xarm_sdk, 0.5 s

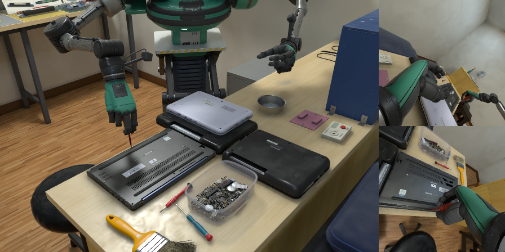R 532 -234 89, -14 -9 -99, 94 30 -16, 9, tips 15 32 124, 24 58 125, 6 56 125, -10 43 56, -22 42 51. L 363 211 207, 37 -93 -2, -93 -36 -3, 42, tips 15 -18 124, 23 -75 126, 6 -75 125, -10 -40 66, -21 -39 60. Base. Camera 1373 -137 584, -85 8 -51, 11 99 -2
right.set_servo_cartesian([532.0, -233.9, 88.7, -170.9, 2.2, 108.2])
right.set_gripper_position(84)
right.move_thumb(15.2, 32.3, 124.0)
right.move_index(23.6, 58.0, 125.4)
right.move_middle(5.6, 55.6, 124.6)
right.move_ring(-9.8, 43.5, 55.8)
right.move_little(-21.6, 42.3, 50.5)
left.set_servo_cartesian([362.8, 211.3, 206.9, -122.5, -87.8, -126.1])
left.set_gripper_position(370)
left.move_thumb(14.5, -18.1, 124.5)
left.move_index(23.2, -74.8, 125.6)
left.move_middle(5.9, -74.9, 125.4)
left.move_ring(-10.2, -40.4, 66.1)
left.move_little(-21.4, -38.8, 59.6)
base.move(0.0, 0.0, 0.0)

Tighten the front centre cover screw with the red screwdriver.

right.set_servo_cartesian([529.8, -234.4, 85.4, -170.8, 2.0, 83.1])
right.set_gripper_position(5)
right.move_thumb(16.8, 48.5, 118.8)
right.move_index(21.0, 48.3, 121.2)
right.move_middle(5.7, 51.9, 123.0)
right.move_ring(-9.9, 43.6, 55.7)
right.move_little(-21.2, 42.4, 50.5)
left.set_servo_cartesian([363.2, 211.3, 206.7, -123.2, -87.8, -125.4])
left.set_gripper_position(372)
left.move_thumb(14.6, -18.2, 124.5)
left.move_index(23.2, -74.9, 125.5)
left.move_middle(5.9, -75.0, 125.4)
left.move_ring(-10.2, -40.5, 65.6)
left.move_little(-21.1, -38.8, 59.6)
